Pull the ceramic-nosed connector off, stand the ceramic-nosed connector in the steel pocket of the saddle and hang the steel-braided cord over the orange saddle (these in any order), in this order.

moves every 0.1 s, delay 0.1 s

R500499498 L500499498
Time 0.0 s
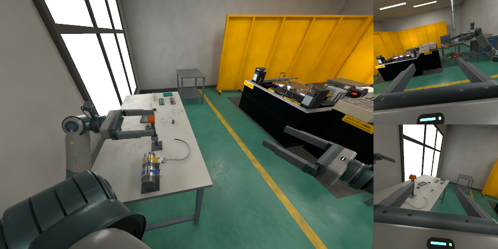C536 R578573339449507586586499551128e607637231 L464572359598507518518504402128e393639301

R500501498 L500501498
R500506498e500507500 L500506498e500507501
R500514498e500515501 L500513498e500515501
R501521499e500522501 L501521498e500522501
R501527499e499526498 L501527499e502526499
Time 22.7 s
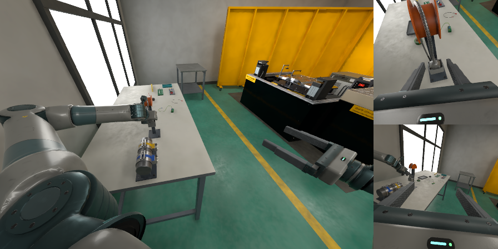C536 R578573339449507586586500551128e608637231 L437615429494565575600499509066e369557336

L506478466483494499500
L505481470485495499500
L505484477488496499500
L503489484492497499500
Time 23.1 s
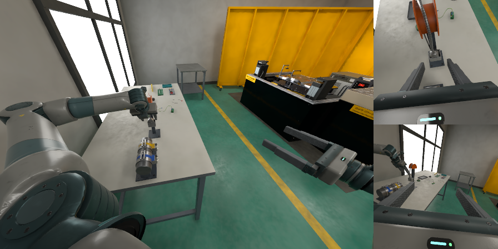C536 R578573339449507586586500551128e608637231 L439607418490580560599499517069e370555338

L502493491
hold
hold
hold
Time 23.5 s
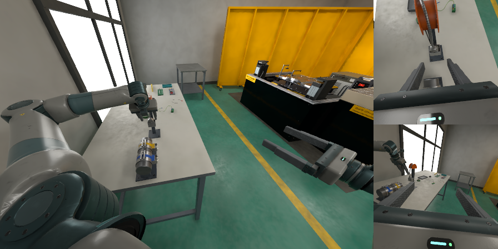C536 R578573339449507586586500551128e608637231 L440605414490584554598500519069e371555339

hold
hold
L500499499
hold
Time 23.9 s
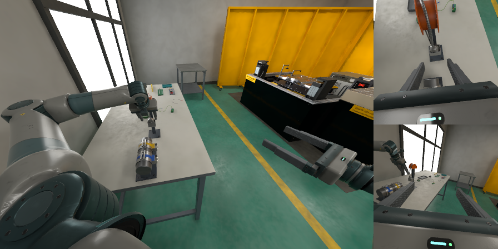C536 R578573339449507586586500551128e608637231 L440605414490584554598500519069e371555339

hold
L500499499
hold
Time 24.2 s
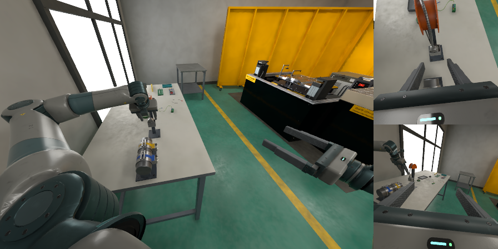C536 R578573339449507586586500551128e608637231 L440605414490584554598500519069e371555339

hold
hold
hold
hold
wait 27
done
